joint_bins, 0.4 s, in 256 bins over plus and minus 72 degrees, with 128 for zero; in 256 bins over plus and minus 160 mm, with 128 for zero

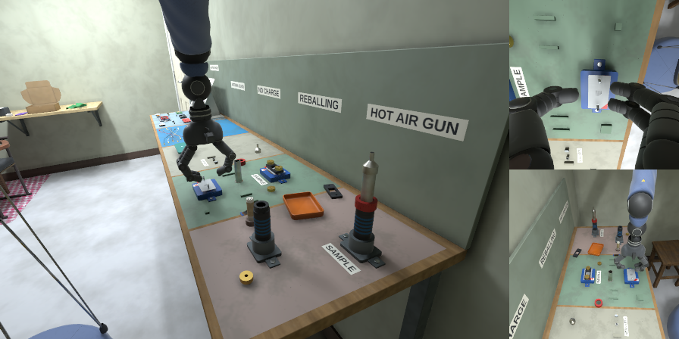R joints 100 32 -122 111 -62 -2 -6, 684 -147 58, 0 1 -100, -99 14 0, 47, tips 0 -35 158, 15 34 161, -15 34 161. Torso joints 753. Base. Camera 465 -853 383, 43 81 -39, 87 -49 -6

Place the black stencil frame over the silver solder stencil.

128 130 131 111 124 136 152 79 128 128 128 128 128 128 128 128 128 125 128 128 128
